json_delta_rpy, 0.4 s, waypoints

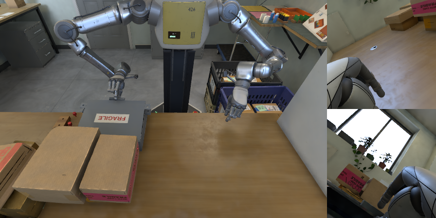R 446 -336 127, 81 -1 -58, 58 -1 81, 8, tips 16 34 135, 16 68 135, 7 47 80, -11 43 72. L 527 213 94, 13 -23 -96, -98 12 -16, 16, tips 15 -28 134, 16 -73 136, 7 -47 80, -11 -43 72. Base. Camera 1099 -71 682, -72 -3 -69, -3 100 -1

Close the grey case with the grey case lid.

{"right": {"position": {"x": -2.0, "y": -0.1, "z": -4.0}, "grip": 0.06, "thumb": {"thumb_x": -0.1, "thumb_y": 1.4, "thumb_z": -0.4}, "index": {"index_x": 0.3, "index_y": -0.4, "index_z": 0.7}, "middle": {"middle_x": -0.1, "middle_y": -0.1, "middle_z": -0.8}, "ring": {"ring_x": 0.0, "ring_y": 0.0, "ring_z": 0.1}}, "left": {"position": {"x": -0.1, "y": -0.4, "z": 0.1}, "rotation": {"roll": -0.2, "pitch": -0.4, "yaw": 0.1}, "grip": 0.16, "thumb": {"thumb_x": 0.4, "thumb_y": -1.4, "thumb_z": 0.0}, "index": {"index_x": -0.4, "index_y": 0.3, "index_z": 0.0}, "middle": {"middle_x": -0.1, "middle_y": 0.0, "middle_z": -0.1}, "ring": {"ring_x": 0.0, "ring_y": 0.2, "ring_z": -0.7}}, "base": {"forward": -0.2, "left": 0.4, "turn_left": 0.0}}
